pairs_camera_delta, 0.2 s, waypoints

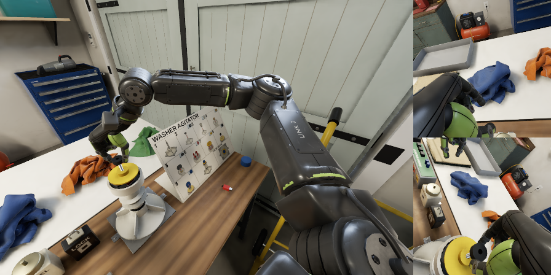R -250 59 441, 0 82 58, -100 0 1, 13, tips 15 26 124, 15 64 126, 7 45 63, -10 43 56, -22 42 51. L -487 190 314, 10 58 81, 95 19 -25, 18, tips 15 -23 124, 15 -70 126, 6 -43 74, -10 -41 66, -22 -39 60. Base. Head -37 35. Camera 1400, 0 -81 -58

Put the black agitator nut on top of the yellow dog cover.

R: position x=-1 y=+5 z=+3 grip=-13 thumb thumb_x=+1 thumb_y=+15 thumb_z=-4 index index_x=+3 index_y=-15 index_z=-5 ring ring_x=+0 ring_y=-1 ring_z=+0 little little_x=+0 little_y=+0 little_z=+0 | L: position x=+0 y=+0 z=+0 grip=+1 thumb thumb_x=+0 thumb_y=+0 thumb_z=+0 index index_x=+0 index_y=+0 index_z=+0 middle middle_x=+0 middle_y=+0 middle_z=+0 ring ring_x=+0 ring_y=+0 ring_z=+0 little little_x=+0 little_y=+0 little_z=+0
